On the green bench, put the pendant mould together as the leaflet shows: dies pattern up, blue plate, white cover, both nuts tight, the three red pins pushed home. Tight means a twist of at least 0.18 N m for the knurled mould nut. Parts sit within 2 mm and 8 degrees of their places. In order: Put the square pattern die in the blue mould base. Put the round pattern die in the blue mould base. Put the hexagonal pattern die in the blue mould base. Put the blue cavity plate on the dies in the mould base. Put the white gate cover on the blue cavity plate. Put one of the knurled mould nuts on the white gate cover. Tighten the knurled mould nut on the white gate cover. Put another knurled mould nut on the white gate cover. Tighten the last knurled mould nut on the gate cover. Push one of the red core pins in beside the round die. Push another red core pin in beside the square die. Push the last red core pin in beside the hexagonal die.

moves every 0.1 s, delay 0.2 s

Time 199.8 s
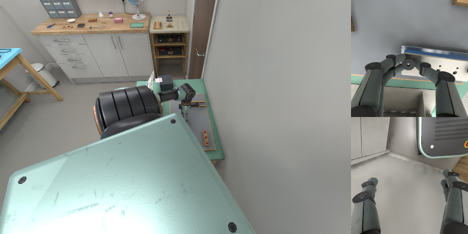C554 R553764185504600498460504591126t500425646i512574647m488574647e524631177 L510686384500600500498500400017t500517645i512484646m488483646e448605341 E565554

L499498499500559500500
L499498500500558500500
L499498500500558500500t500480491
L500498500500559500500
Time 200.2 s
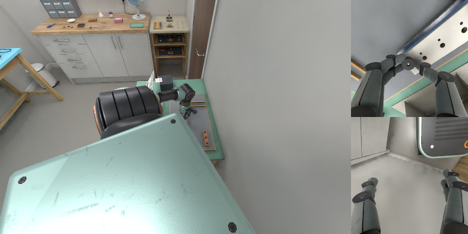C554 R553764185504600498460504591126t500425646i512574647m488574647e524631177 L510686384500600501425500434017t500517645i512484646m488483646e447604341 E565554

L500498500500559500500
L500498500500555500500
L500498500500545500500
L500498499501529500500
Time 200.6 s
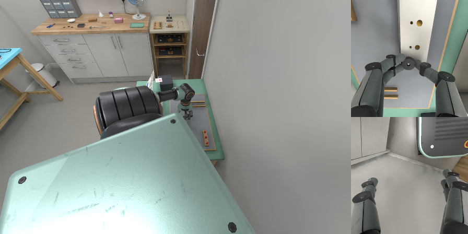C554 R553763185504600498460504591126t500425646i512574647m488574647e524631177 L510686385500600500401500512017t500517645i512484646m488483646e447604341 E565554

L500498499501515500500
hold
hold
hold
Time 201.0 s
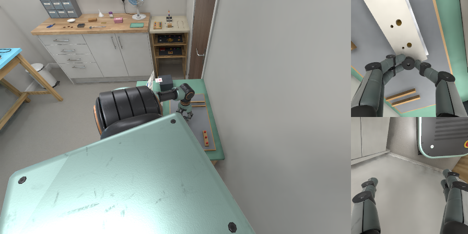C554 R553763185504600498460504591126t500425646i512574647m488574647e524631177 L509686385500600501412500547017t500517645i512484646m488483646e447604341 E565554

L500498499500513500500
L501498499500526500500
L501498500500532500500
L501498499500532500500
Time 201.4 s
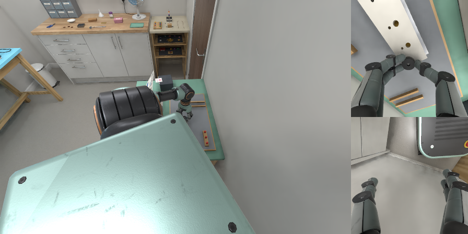C554 R553763185504600498460504591126t500425646i512574647m488574647e524631177 L509686385500600500418500557017t500517645i512484646m488483646e447604341 E565554

L501498499500532500500
L501498499500532501500
L501497499500532500500t500481492i500514495m500516494
L501497499500532500500
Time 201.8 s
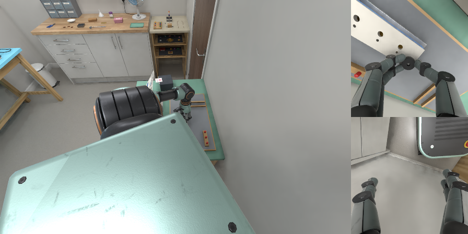C554 R553763185504600498460504591126t500425646i512574647m488574647e524631177 L510686385500600500451500587017t500517645i512484646m488483646e447604341 E565554

L501498499500527500500
L500498499500520500500i500515494m500515494
L500498499500511500500
hold
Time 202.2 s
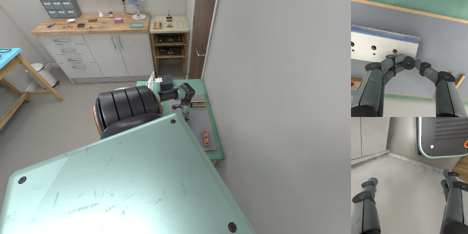C554 R553763185504600498460504591126t500425646i512574647m488574647e524631177 L510686385500600500490500599017t500517645i512483646m488483646e448604341 E565554

hold
L500498499501513500500
L500497499501526500500
L500497499500532500500t500482492i500515494m500514494
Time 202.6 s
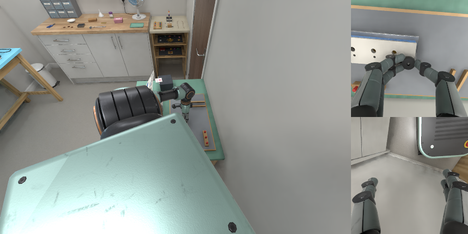C554 R553764185504600498460504591126t500425646i512574647m488574647e524631177 L510686385500600499497501600017t500517645i512483646m488483646e448604341 E565554

L500497499500531500500
L500497499501526500500
L499497499501520500500
L499497499500512500500
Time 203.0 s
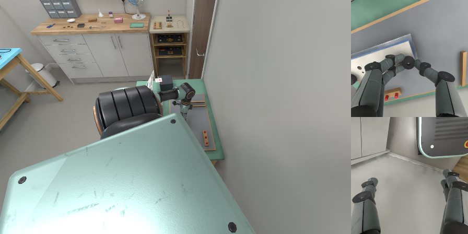C554 R552764185504600498460504591126t500425646i512574647m488574647e524631177 L510686385500600500539500592017t500517645i512483647m488484646e448604341 E565554

hold
hold
Lt500487494i500513495m500510496
Lt500495499i500504499m500503499
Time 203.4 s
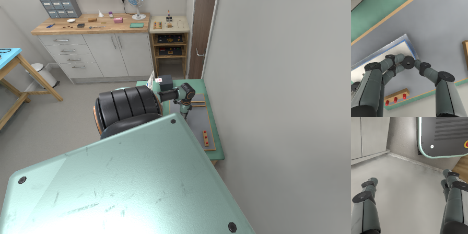C554 R552764185504600498460504591126t500425646i512574647m488574647e524631177 L510686385500600500551500586017t500517645i512482647m488484646e448605341 E565554

Lt500501500i500499500m500499500
Lt500502500i500498500m500498500
L498498499t500503500i500497500m500497500
hold
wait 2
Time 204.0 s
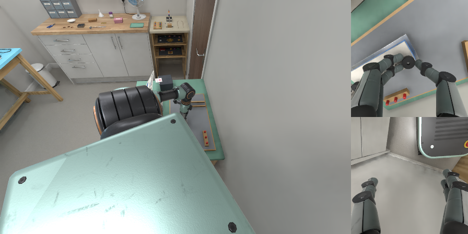C554 R552764185504600498460504591126t500425646i512574647m488574647e524631177 L510686385500600500552500586024t500520645i512479647m488480646e448604341 E565554

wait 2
L500498498
L501493497
L506487495501499500500t500501500
L520486486501494499500m500499500
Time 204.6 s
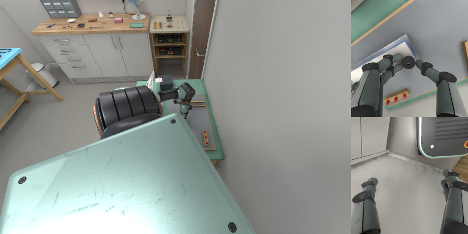C554 R553764185504600498460504591126t500425646i512574647m488574647e524631177 L510685385500600500552500586025t500521645i512478647m488480646e448604341 E565554

L534489476500487499500t500502500
L541494470500480500500
L544497470500475500500m500499500
L543499471500474500500
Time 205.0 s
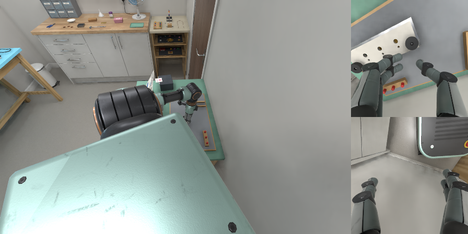C554 R553763185504600498460504591126t500425646i512574647m488574647e524631177 L520681379501600500540499591027t500522645i512478647m488479646e451607340 E565554

L542501471500475500500
L535507475500482500500
L526513481500490500500
L514516489500496500500
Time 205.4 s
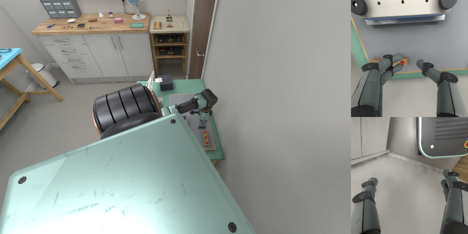C554 R552764185504600498460504591126t500425646i512574647m488574647e524631177 L538682367500600500506500600028t500523645i512478647m488478646e466618330 E565554

L506514495
L500508499
L499504499
hold
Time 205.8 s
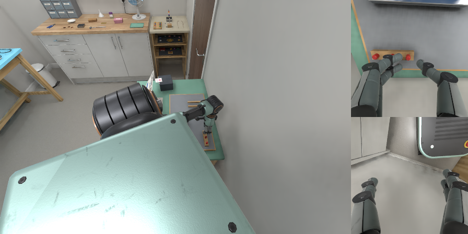C554 R552764186504600498460504591126t500425646i512574647m488574647e523631177 L543688363500600500500500600028t500523645i512478647m488478646e474622323 E565554

hold
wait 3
L498499500
hold
hold
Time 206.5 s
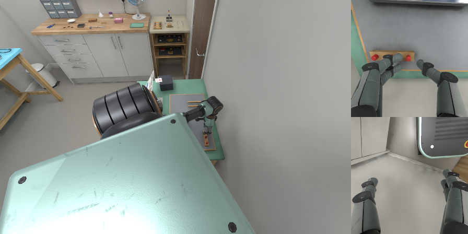C554 R552764186504600498460504591126t500425646i512574647m488574647e524631177 L543688363500600500500500600028t500523645i512478647m488478646e475623323 E565554

hold
L500502499t500495500i500506499m500505500
L501505499
L501508499500499500500
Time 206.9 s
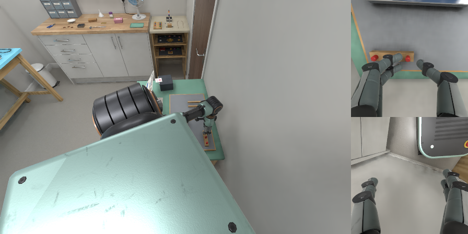C554 R552764186504600498460504591126t500425646i512574647m488574647e524631177 L543689363500600500500500600028t500523645i512478647m488478646e474623323 E565554

L501509500t500499500i500501500m500501500
L500508500t500494498i500504499m500504499
L500505499t500498500i500502500m500502500
L500503499t500495498i500504499m500504499
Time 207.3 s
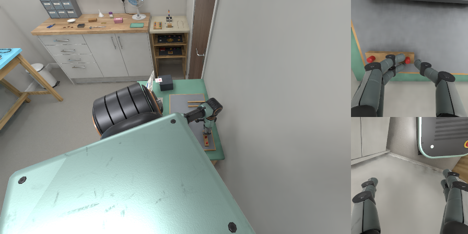C554 R552764186504600498460504591126t500425646i512574647m488574647e524631177 L543692364500600500499500600018t500518645i512483646m488483646e476623322 E565554

Lt500501501i500500501m500501501
Lt500496499i500503499m500503499
Lt500503501i500499500m500499500
Lt500501501i500499500m500499500
hold
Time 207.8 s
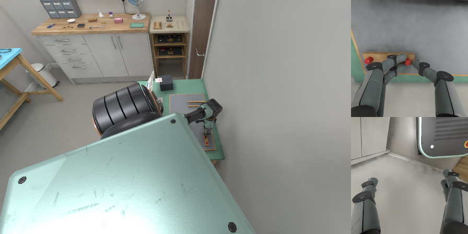C554 R552764186504600498460504591126t500425646i512574647m488574647e524631177 L544694364500600500499500600011t500514644i512486646m488486646e477623322 E565554

Lt500497501i500502501m500503501
Lt500495500i500504500
Lt500495500i500504500m500504500
Lt500495500i500505500m500505500
Lt500495500i500504500m500505500
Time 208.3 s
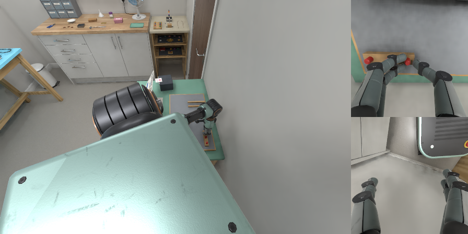C554 R552764186504600498460504591126t500425646i512574647m488574647e524631177 L544694364500600500499500600010t500513646i512487647m488487647e477623322 E565554

Lt500499500i500499500m500505500
Lt500498499i500501499m500501499
Lt500495497i500504498m500503498
Lt500496498i500504499m500501499
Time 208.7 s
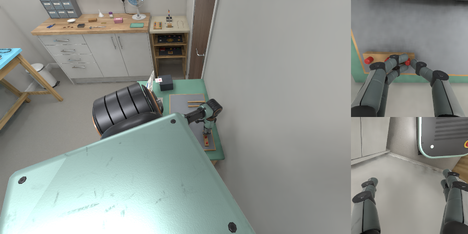C554 R552764186504600498460504591126t500425646i512574647m488574647e524631177 L544694364500600500499500600003t500510646i512489647m488491647e477623322 E565554

Lm500502499
hold
hold
L499498499
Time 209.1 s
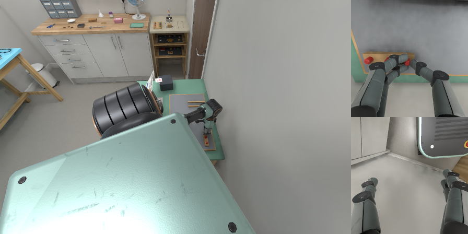C554 R552764186504600498460504591126t500425646i512574647m488574647e524631177 L544694364500600500499500600002t500509645i512489647m488491647e477623322 E565554

L499492499
L499484500500499500500
L495470501500492500500
L489460503500484500500
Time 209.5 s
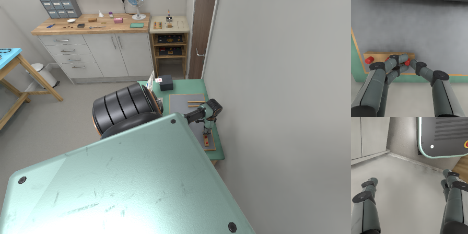C554 R552764186504600498460504591126t500425646i512574647m488574647e524631177 L544693364500600500499500600002t500509645i512489647m488491647e476623322 E565554

L479467508500473500500t500497499m500503499
L469480511499464500500t500496499
L464490513499459500500i500504499
L464496514500459500500
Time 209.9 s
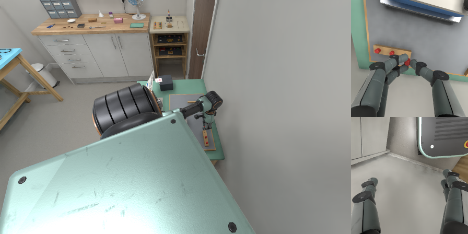C554 R552764186504600498460504591126t500425646i512574647m488574647e523631177 L539680365500600501477499597002t500509645i512490647m488491647e469620328 E565554

L464499514500461500500t500496498
L462500514499464500500
L464500513499476500500
L467501512500487500500
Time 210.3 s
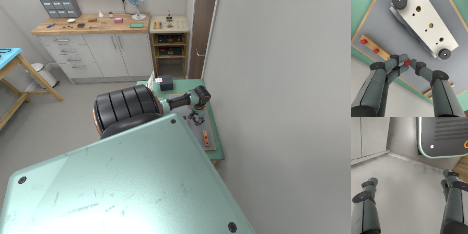C554 R552764185504600498460504591126t500425646i512574647m488574647e524631177 L525678371500600501428499569001t500509645i512490647m488491646e454611336 E565554

L474503509500495500500
L481505506
L489506503
L496506500
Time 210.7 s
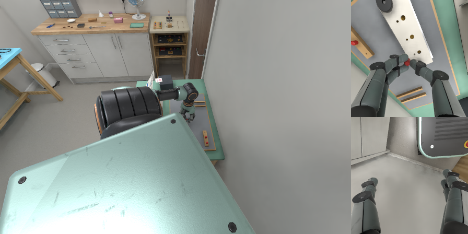C554 R553763185504600498460504591126t500425646i512574647m488574647e524631177 L512679377500600500413500550001t500509645i512490647m488491646e443600343 E565554

L498504499
hold
hold
L500499499
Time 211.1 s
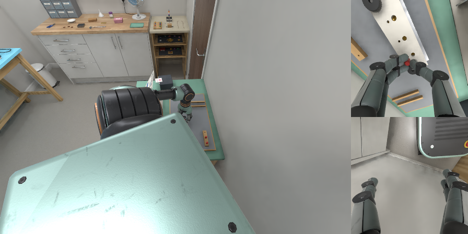C554 R553764185504600498460504591126t500425646i512574647m488574647e524631177 L508681378500600500413500550001t500509645i512490647m488491646e441599343 E565554

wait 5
L500499498
hold
hold
hold
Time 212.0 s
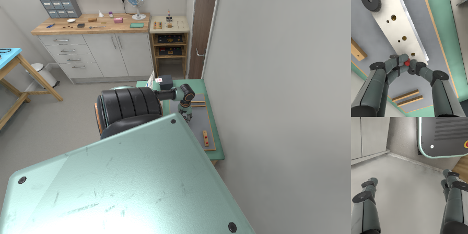C554 R553764185504600498460504591126t500425646i512574647m488574647e524631177 L509682378500600500413500550001t500509645i512490647m488491646e442600342 E565554

L499499499
L499501499
L498502499
L499503498
L499504499501500499500
L500505499502500499500
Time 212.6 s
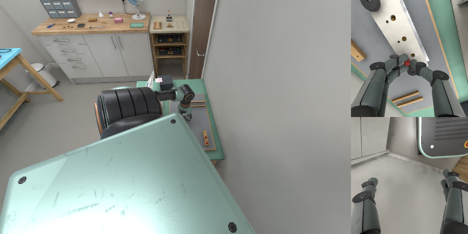C554 R553764185504600498460504591126t500425646i512574647m488574647e524631177 L508683378500600500413500550001t500509645i512490647m488491646e442600342 E565554

L499504499502500499500
L499504498502499499500
hold
L500501499501500499500
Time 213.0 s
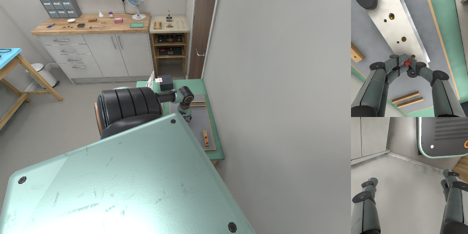C554 R553764185504600498460504591126t500425646i512574647m488574647e524631177 L508685378501600502413500550001t500509645i512490647m488491646e441601341 E565554

hold
hold
hold
Lt500497499i500503499m500502499
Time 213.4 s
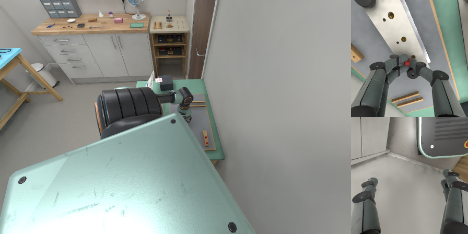C554 R553764185504600498460504591126t500425646i512574647m488574647e524631177 L508686378502600503413500549001t500509645i512490647m488491646e441602340 E565554

Lt500501499i500500499m500499499
Lt500506500i500497499m500495500
Lt500507500i500496499m500494500
Li500496500m500494501
Li500496501m500495501
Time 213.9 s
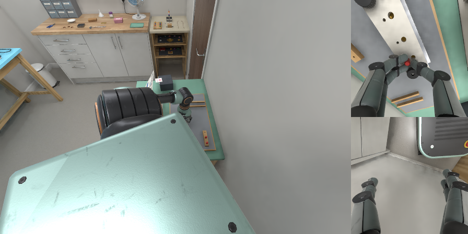C554 R553764185504600498460504591126t500425646i512574647m488574647e524631177 L508686378502600503413500549006t500512645i512488646m488489646e441602340 E565554

Li500498500m500498500
hold
L501496497i500501500m500501500
L503490496
L513487489
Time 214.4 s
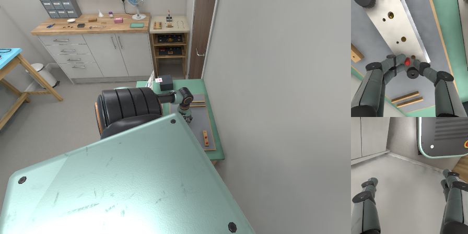C554 R553764185504600498460504591126t500425646i512574647m488574647e524631177 L508686378502600503413500549015t500516645i512485646m488484647e441602340 E565554

L529489479499500501500
L541493470
L545496467499500501500
L544498467499500501500
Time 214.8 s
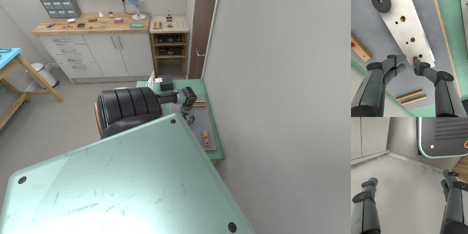C554 R553763185504600498460504591126t500425646i512574647m488574647e524631177 L515682373502600502413500549014t500516645i512486646m488485647e444605339 E565554

L545499467499500501500
L540503470499500501500
L532510476
L520515484
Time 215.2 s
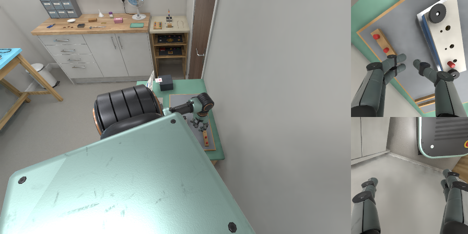C554 R552764186504600498460504591126t500425646i512574647m488574647e524631177 L533681360500600500413500549014t500516645i512486646m488485647e461620326 E565554

L510516491
L502512497
L500506499
L499502499
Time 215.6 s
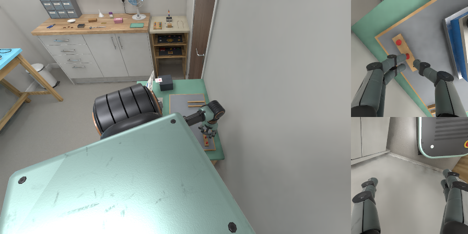C554 R552764186504600498460504591126t500425646i512574647m488574647e523631177 L542687353499600500413499549014t500516645i512486646m488485647e472625317 E565554

L499500499
hold
hold
hold
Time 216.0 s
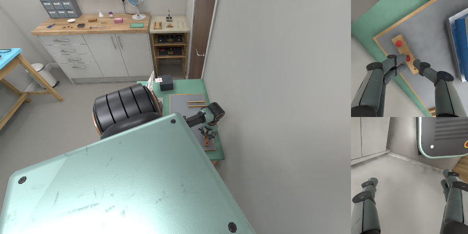C554 R552764186504600498460504591126t500425646i512574647m488574647e524631177 L543689353500600500413500549014t500516645i512486646m488485647e473626316 E565554

L499499500
L499499501
hold
L499499500
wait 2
